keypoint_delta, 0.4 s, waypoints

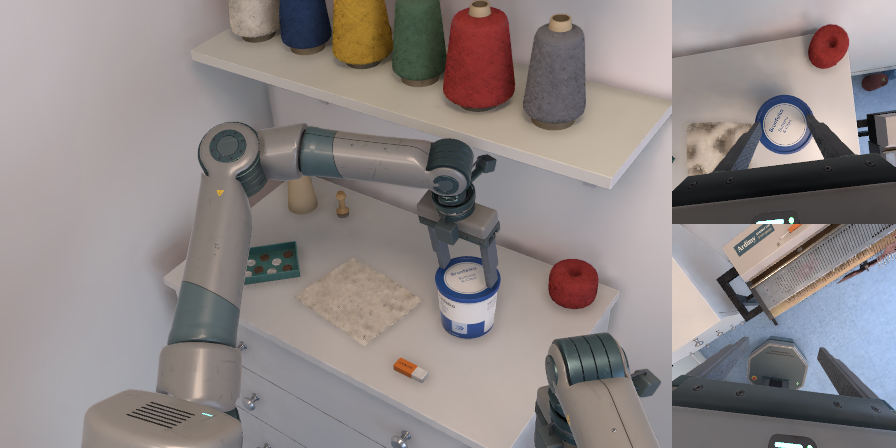R 201 944 583, 0 100 0, 22 0 -98, 128. L 138 983 1082, 14 98 17, 79 -1 -62, 84. Camera 1113, -6 62 78, 100 10 0

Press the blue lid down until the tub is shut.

R500500500499499500499500500 L500518500
